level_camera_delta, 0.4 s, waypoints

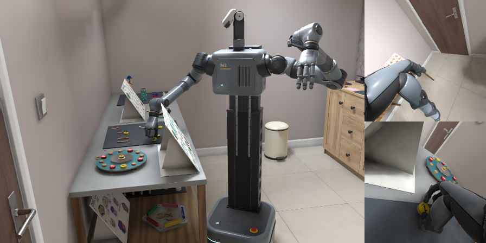R -215 708 1912, 0 100 1, -37 1 -93, 13, tips 17 25 108, 26 65 110, 6 44 72, -13 41 64. L 483 284 1339, 0 100 0, 40 0 92, 96, tips 17 13 122, 29 -106 123, 6 -107 125, -18 -107 121. Base. Camera 736, -2 30 95, 100 5 0

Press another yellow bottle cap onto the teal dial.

R448473418500467500487t501506498i499491497m500500498r500500498 L499500499
